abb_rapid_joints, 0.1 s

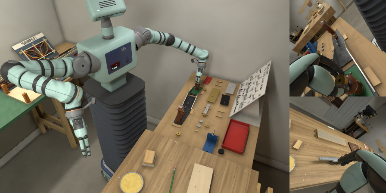R joints 30 114 -28 118 -122 73 -137, 395 -466 421, 1 0 -100, 87 -50 0, 81, tips 13 -10 103, 18 89 104, 3 90 105. L joints -7 66 -6 62 139 -86 -79, 262 565 85, 0 0 -100, -45 89 0, 19, tips 13 -22 104, 20 -53 105, 6 -55 105. Torso joints 432. Base. Camera 946 -676 1081, -55 54 -63, 72 69 -5
T_ROB_R: MoveAbsJ [30.0,113.7,-27.7,117.7,-121.5,73.2,-136.5], vmax, fine, tool0;
T_ROB_R: g_MoveTo 80.6;
T_ROB_R: Set_thumb [12.6,-10.3,103.3];
T_ROB_R: Set_index [17.8,89.0,104.3];
T_ROB_R: Set_middle [3.4,89.6,105.3];
T_ROB_L: MoveAbsJ [-7.5,66.4,-6.5,62.4,139.0,-85.9,-79.5], vmax, fine, tool0;
T_ROB_L: g_MoveTo 19.2;
T_ROB_L: Set_thumb [13.4,-22.2,104.4];
T_ROB_L: Set_index [20.2,-52.9,105.3];
T_ROB_L: Set_middle [5.6,-55.1,105.3];
Set_torso [431.6];
Set_base [0.0,0.0,0.0];

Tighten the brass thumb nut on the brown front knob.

T_ROB_L: MoveAbsJ [5.3,64.6,-13.2,51.8,140.5,-108.7,-90.8], vmax, fine, tool0;
T_ROB_L: g_MoveTo 2.0;
T_ROB_L: Set_thumb [14.4,-44.2,96.4];
T_ROB_L: Set_index [18.3,-43.4,101.7];
T_ROB_L: Set_middle [4.6,-44.1,100.3];
Set_base [0.0,0.1,0.0];
